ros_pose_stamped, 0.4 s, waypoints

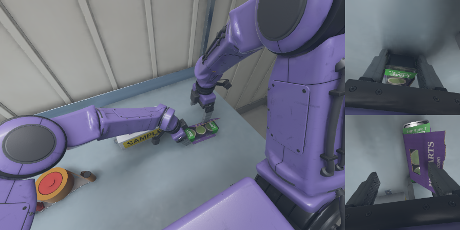R 437 -329 117, 2 0 -100, -100 9 -2, 94. L 403 -241 21, -4 -44 -90, 100 -9 0, 57. Base. Camera 117 -35 605, 56 -29 -78, -46 -89 0
right_pose: {position: {x: 0.4369, y: -0.3287, z: 0.1170}, orientation: {x: -0.675, y: 0.738, z: -0.007, w: 0.006}}
right_gripper: {position: 0.0938}
left_pose: {position: {x: 0.4029, y: -0.2409, z: 0.0207}, orientation: {x: 0.719, y: 0.657, z: -0.166, w: 0.155}}
left_gripper: {position: 0.0570}
base: {forward: 0.0000, left: 0.0000, turn_left: 0.000}

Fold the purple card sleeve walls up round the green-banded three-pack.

right_pose: {position: {x: 0.4051, y: -0.3256, z: 0.0604}, orientation: {x: -0.674, y: 0.738, z: 0.020, w: -0.021}}
right_gripper: {position: 0.0940}
left_pose: {position: {x: 0.4042, y: -0.2412, z: 0.0199}, orientation: {x: 0.717, y: 0.659, z: -0.164, w: 0.155}}
left_gripper: {position: 0.0400}
base: {forward: 0.0001, left: 0.0000, turn_left: 0.000}
